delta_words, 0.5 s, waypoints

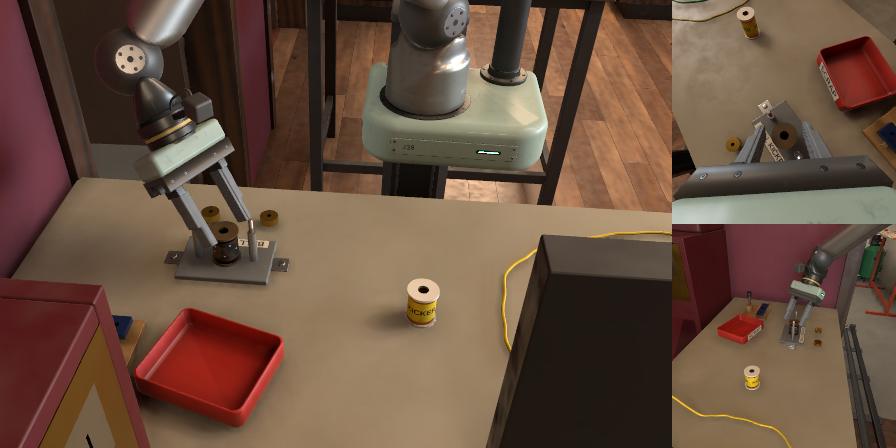R -137 536 658, 45 83 -32, -58 0 -82, 52. Camera 601, 0 63 78, 100 -1 0

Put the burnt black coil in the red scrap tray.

R down 13 tipaway 0
